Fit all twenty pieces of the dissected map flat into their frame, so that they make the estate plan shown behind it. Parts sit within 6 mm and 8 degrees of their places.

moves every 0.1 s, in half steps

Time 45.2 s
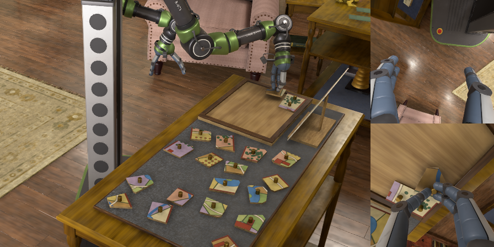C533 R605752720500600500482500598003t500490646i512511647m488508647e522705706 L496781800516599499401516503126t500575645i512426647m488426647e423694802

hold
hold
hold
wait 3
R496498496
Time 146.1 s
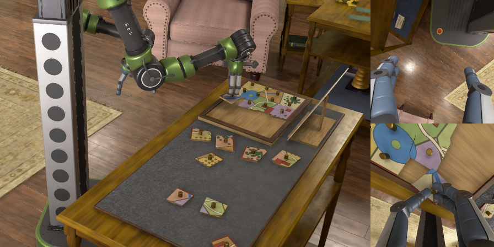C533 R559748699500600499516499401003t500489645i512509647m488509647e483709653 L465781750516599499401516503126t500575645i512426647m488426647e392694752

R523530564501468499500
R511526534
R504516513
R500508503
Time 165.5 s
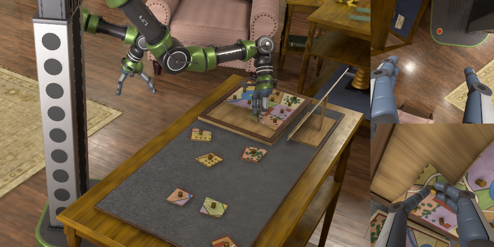C533 R583757676500600500480500598013t500485646i512514647m488514647e500698661 L465781750516599499401516503126t500575645i512426647m488426647e392694752

Ri500502500
Rm500500499
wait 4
R497498497
hold
hold
hold
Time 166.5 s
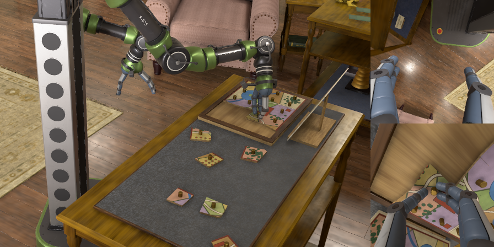C533 R583757676499600499480500598016t500483646i512516647m488516646e500698661 L465781750516599499401516503126t500575645i512426647m488426647e392694752

hold
R497482500
R497466497
R495454483500502500500
R489452463500506500500
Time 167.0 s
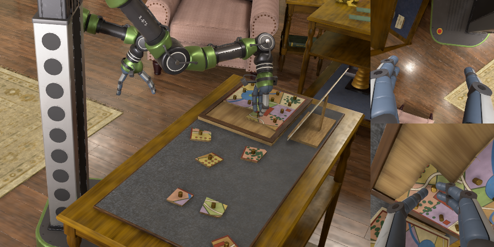C533 R583753676500600500480500598016t500483646i512516647m488516646e500699661 L465781750516599499401516503126t500575645i512426647m488426647e392694752

R481460426500512500500
R471472391500518500500
R463486360500522500500
R458494340500526500500
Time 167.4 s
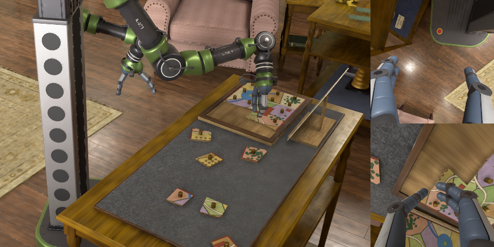C533 R580748661500600500488500599016t500483646i512516647m488516646e496702654 L465781750516599499401516503126t500575645i512426647m488426647e392694752

R455498328500528500500
R454500324500528500500
R454500324500528500500
R454502327499528499500
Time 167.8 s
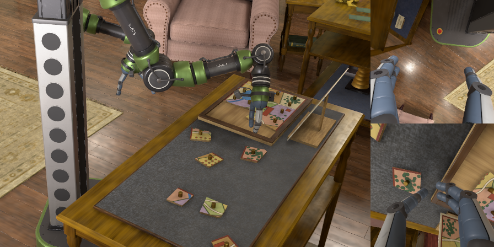C533 R573748634500600501503499600016t500483646i512516647m488516646e489707644 L465781750516599499401516503126t500575645i512426647m488426647e392694752

R454502327499528499500
R455500326497528500500
R454500324499528501500
R454500324499528501500
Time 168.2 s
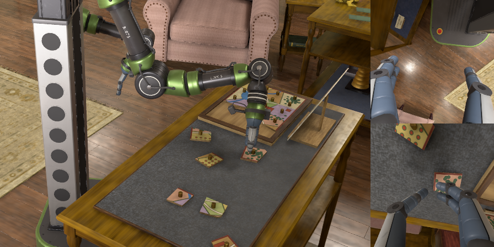C533 R566748606500600500519500598016t500483646i512516647m488516646e486708635 L465781750516599499401516503126t500575645i512426647m488426647e392694752

R454500324499528499500
R455502326499528499500
R454502327497530500500
R454500327497530500500
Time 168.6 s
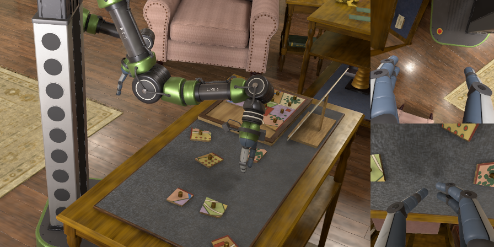C533 R560749578500600501534499594016t500483646i512516647m488516646e486707625 L465781750516599499401516503126t500575645i512426647m488426647e392694752

R455500326497528500500
R454500324500528500500
R454500324500528500500
R452500326499528499500
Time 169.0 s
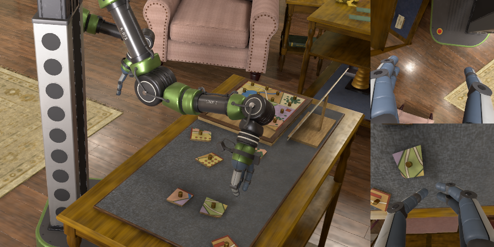C533 R553749549500600501548499588016t500483646i512516647m488516646e490702612 L465781750516599499401516503126t500575645i512426647m488426647e392694752

R454502327497528500500
R455506331497528500500
R458512343497526500500
R463518362499524499500
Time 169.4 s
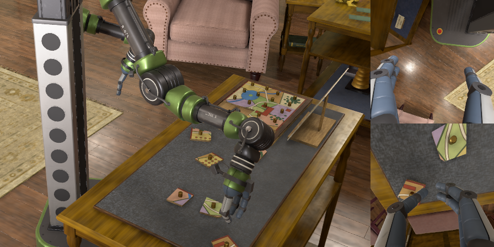C533 R546750522500600501561500579016t500483646i512516647m488516646e495691596 L465781750516599499401516503126t500575645i512426647m488426647e392694752

R473520401499516499500
R482516436499510499500
R490510470
hold
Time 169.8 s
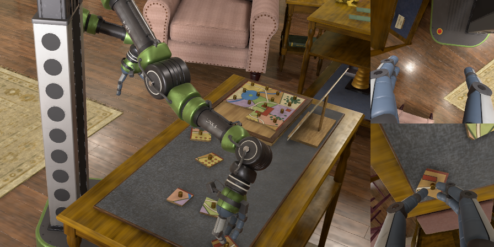C533 R543754508500600500567499574016t500483646i512516647m488516646e498680585 L465781750516599500401516503126t500575645i512426647m488426647e392694752

hold
hold
hold
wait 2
R499496504
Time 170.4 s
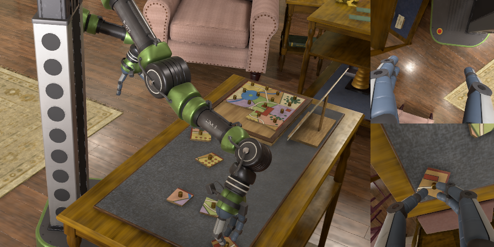C533 R543754508501600500567500574016t500483646i512516647m488516646e498680584 L465781750516599500401516503126t500575645i512426647m488426647e392694752

hold
R499496504
hold
hold
R499512504
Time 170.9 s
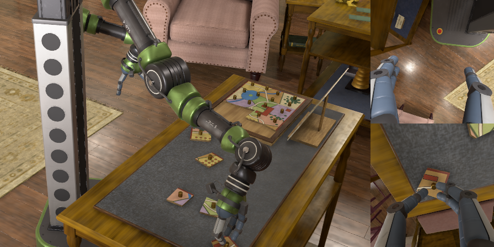C533 R543754508501600500567500574016t500483646i512516647m488516646e498680585 L465781750516599500401516503126t500575645i512426647m488426647e392694752

R499526504500500503500t500505500i500496500m500497501
R499530504t500506500i500495500m500496501
R499524501t500506500i500495500m500495500
R499514501t500506500i500495500m500494500
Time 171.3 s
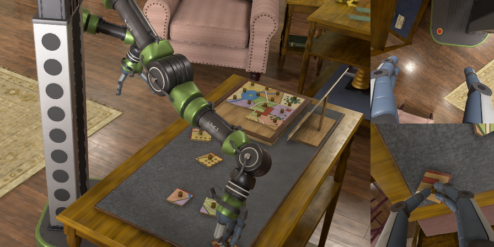C533 R543759508499600500567500574006t500489646i512511647m488512647e500677583 L465781750516599500401516503126t500575645i512426647m488426647e392694752

Rt500506500i500495500m500494500
R497502503t500501500i500494500m500499500
Rt500503499i500498499m500498499
Rt500504497i500498498m500497498
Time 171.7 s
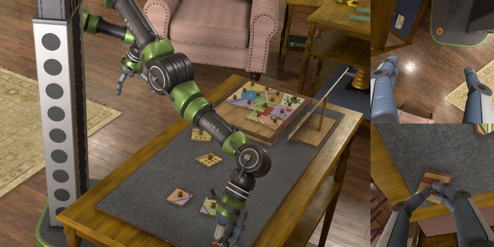C533 R543759508499600500567500574003t500490647i512509647m488510647e500676583 L465781750516599499401516503126t500575645i512426647m488426647e392694752

R499496501t500505498
R499478501
R499456504499502499500
R501438516497508497500
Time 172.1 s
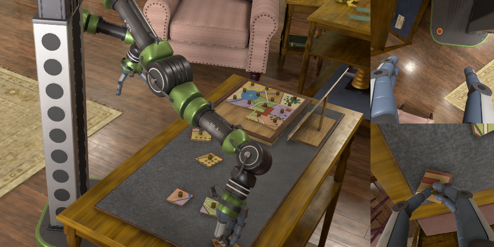C533 R543756508500600500567500574002t500491646i512510647m488511647e500678584 L465781750516599500401516503126t500575645i512426647m488426647e392694752

R505430531493516493500
R513436562487530487500
R522448594482546479500
R528462621478558469500
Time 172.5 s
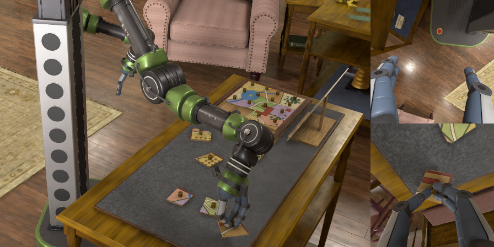C533 R546746518507599492579499561002t500491646i512510647m488511647e495689592 L465781750516599500401516503126t500575645i512426647m488426647e392694752

R532470633476566459500
R531474638479566450500
R530474636482564445500
R528476632488562439500
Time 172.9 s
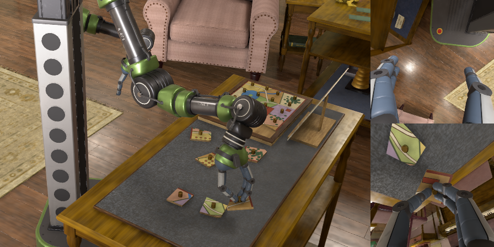C533 R551742539527593474593481531002t500491646i512510647m488511647e487702609 L465781750516599500401516503126t500575645i512426647m488426647e392694752

R530478630494558433500
R531482632505556431500
R532484633513554431500
R534486638528552434500
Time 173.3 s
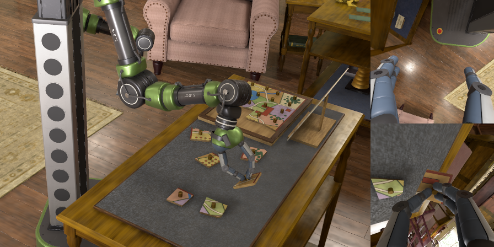C533 R557739559550579463585447502002t500491646i512510647m488511647e476710623 L465781750516599500401516503126t500575645i512426647m488426647e392694752

R535490639537550438500
R538492642550548445500
R539496643560546453500
R541498645568546464500
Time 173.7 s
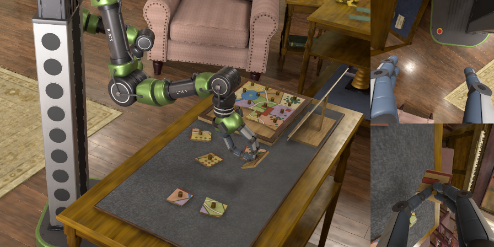C533 R563738582562571468562430465002t500491646i512510647m488511647e468714630 L465781750516599499401516503126t500575645i512426647m488426647e392694752

R541502642572546477500
R542504640575546491500
R544506636575548502500
R542508632572550516500
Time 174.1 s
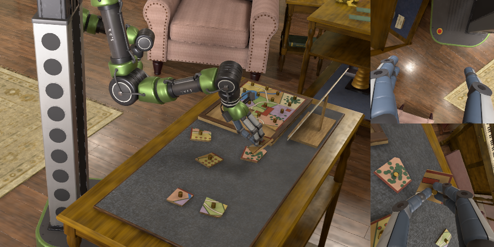C533 R570738604560578481544448426002t500491646i512510647m488511647e468714632 L465781750516599499401516503126t500575645i512426647m488426647e392694752

R542512629568550526500
R541514628562552537500
R542516626556556543500
R544518628546560547500
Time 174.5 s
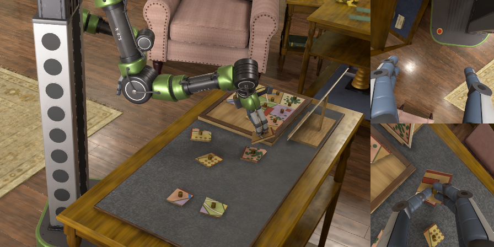C533 R576741624539592494525483405002t500491646i512510647m488511647e477711632 L465781750516599499401516503126t500575645i512426647m488426647e392694752

R542520629538562550500
R542524629528564548500
R538528625521564547500
R533534608511556540500
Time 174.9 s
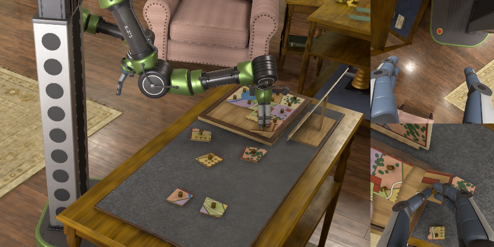C533 R582746645511599500492501400002t500491646i512510647m488511647e489707635 L465781750516599499401516503126t500575645i512426647m488426647e392694752

R525540585507544530500
R514538554501528518500
R505532528
R501518510500506503500
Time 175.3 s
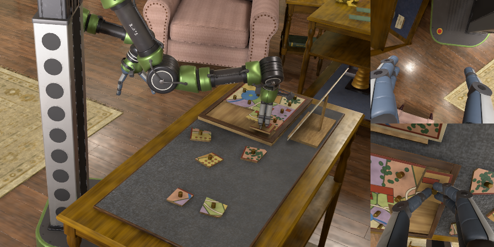C533 R584752654500600500476500403002t500491646i512510647m488511647e494705639 L465781750516599499401516503126t500575645i512426647m488426647e392694752

hold
hold
R499500499501500499500
hold
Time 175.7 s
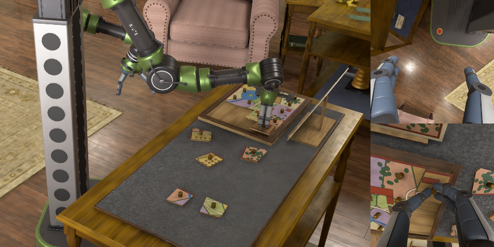C533 R584753654500600500476500403002t500491646i512510647m488511647e494704639 L465781750516599499401516503126t500575645i512426647m488426647e392694752

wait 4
R499498499
hold
hold
R500500500500502500500
R500504500
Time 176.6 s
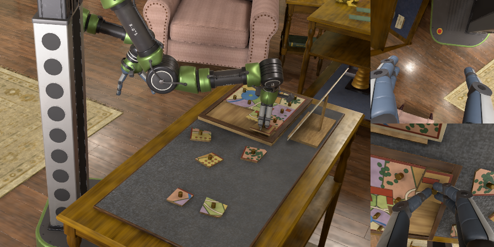C533 R585753653500600500475501403002t500491646i512510647m488511647e494705639 L465781750516599499401516503126t500575645i512426647m488426647e392694752

R500510500
R500514500500502500500
R501514501
R503512503
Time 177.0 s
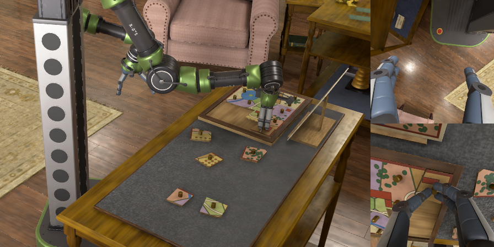C533 R585755653500600500474500403002t500491646i512510647m488511647e494705639 L465781750516599499401516503126t500575645i512426647m488426647e392694752

R501510501
R500508500
R500506500t500501499i500499500m500498499
Rt500496500i500503500m500502500
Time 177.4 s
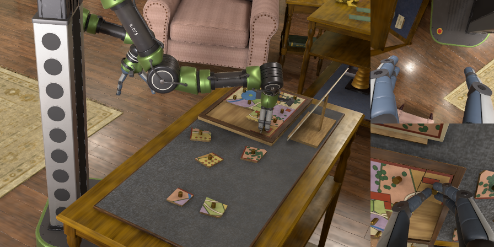C533 R585756654500600500474500403003t500491646i512510647m488511647e494704639 L465781750516599499401516503126t500575645i512426647m488426647e392694752

Rt500493500i500506500m500505500
Rt500493500i500506500m500505500
hold
hold
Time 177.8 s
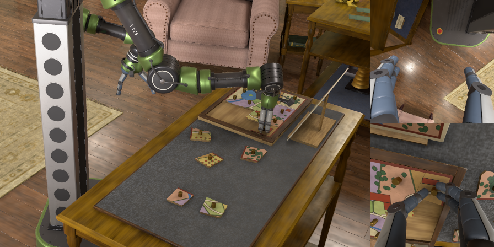C533 R585757654500600500474500403015t500483646i512516647m488516647e495704639 L465781750516599499401516503126t500575645i512426647m488426647e392694752

hold
R497496500
R497482500
R497466497
R493454487500502500500
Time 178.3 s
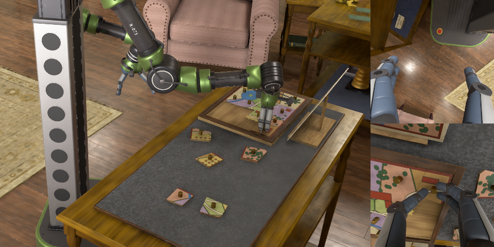C533 R585755654500600500474501403016t500483646i512516647m488516647e495704639 L465781750516599499401516503126t500575645i512426647m488426647e392694752

R485452470500506500500
R470460440500512500500
R456472412500518500500
R445484383500524500500
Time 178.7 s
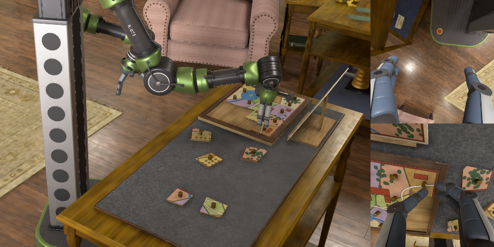C533 R582748646500600500469501405016t500483646i512516647m488516647e491706636 L465781750516599499401516503126t500575645i512426647m488426647e392694752

R435494368499528501500
R431500358499530501500
R429502356499530501500
R429502354499530501500
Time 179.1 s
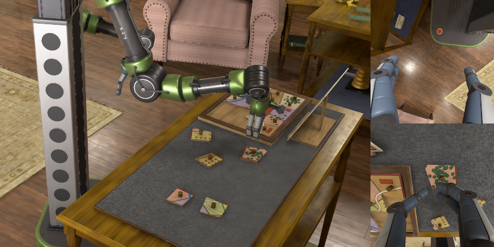C533 R572748624500600500455500411016t500483646i512516647m488516647e482709631 L465781750516599499401516503126t500575645i512426647m488426647e392694752

R428502355499530501500
R431500355499530501500
R429502356500532500500
R431502355499530501500
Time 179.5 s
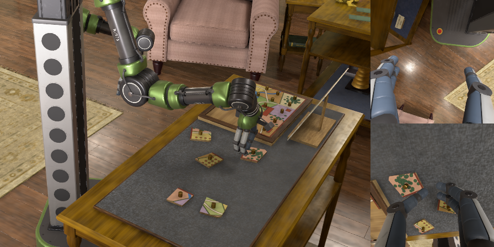C533 R561748601500600501440501420016t500483646i512516647m488516647e476711626 L465781750516599499401516503126t500575645i512426647m488426647e392694752

R429502354497530500500
R429500354497530500500
R429502356497530500500
R429504356499530501500
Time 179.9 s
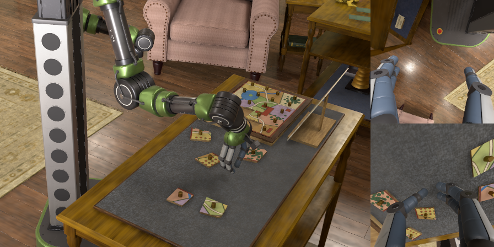C533 R550749577500600500428500431016t500483646i512516647m488516647e473711620 L465781750516599499401516503126t500575645i512426647m488426647e392694752

R431510358499530501500
R435516368499528501500
R443520385499526501500
R457522416499518501500
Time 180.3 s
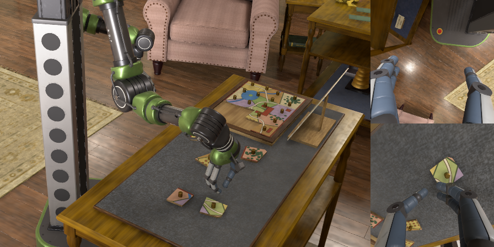C533 R540751555500600501418500443016t500483646i512516647m488516647e472709611 L465781750516599499401516503126t500575645i512426647m488426647e392694752

R472518446497512500500
R486512474
hold
hold
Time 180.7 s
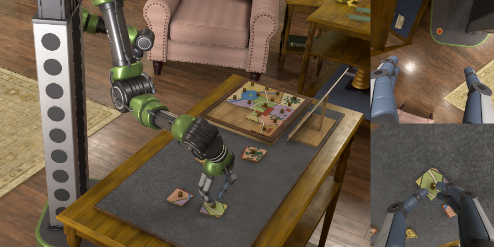C533 R537754548500600500415500447016t500483646i512516647m488516647e472708609 L465781750516599500401516503126t500575645i512426647m488426647e392694752

R499498501500500500500
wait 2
R500512503
R500526503501500499500t500505500i500496500m500495500
R500532503t500506500i500495500
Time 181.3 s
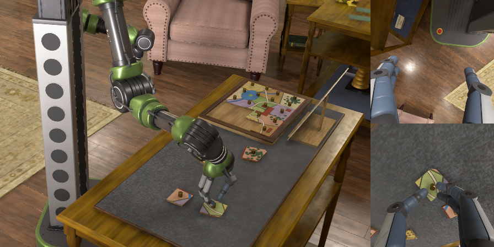C533 R537755548500600500415500448014t500484646i512515647m488515647e472708609 L465781750516599499401516503126t500575645i512426647m488426647e392694752

R500528503t500506500i500495500m500494500
R500516503t500506500i500495500m500494500
Rt500506500i500495500m500494500
Rt500502499i500498499m500498499
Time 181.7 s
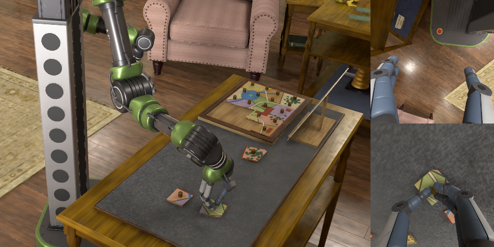C533 R537759549500600501415500448003t500490646i512510647m488509647e472708609 L465781750516599499401516503126t500575645i512426647m488426647e392694752

Rt500502498
hold
R499496501
R499478501
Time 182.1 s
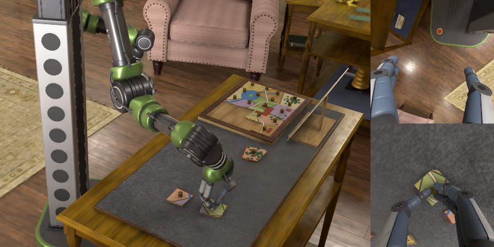C533 R537759549500600501415500447003t500490645i512511647m488509647e471708609 L465781750516599500401516503126t500575645i512426647m488426647e392694752

R499458501
R500440508497494497500
R501432518493484493500
R505438537486468489500
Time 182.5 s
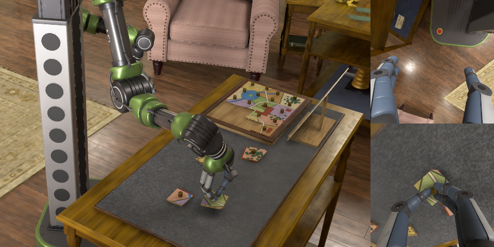C533 R537750550502600498417501444003t500490645i512511647m488509647e471708609 L465781750516599500401516503126t500575645i512426647m488426647e392694752

R508450554479452484500
R512462569472438480500
R513472577468430478500
R515478581463426477500
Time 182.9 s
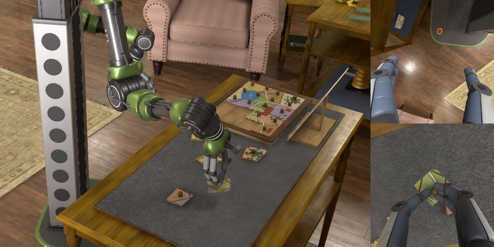C533 R539744560516598486440498420003t500490645i512511647m488510647e468711617 L465781750516599500401516503126t500575645i512426647m488426647e392694752

R513480582462424478500
R515482584459424478500
R515482586458424480500
R515484586455424483500
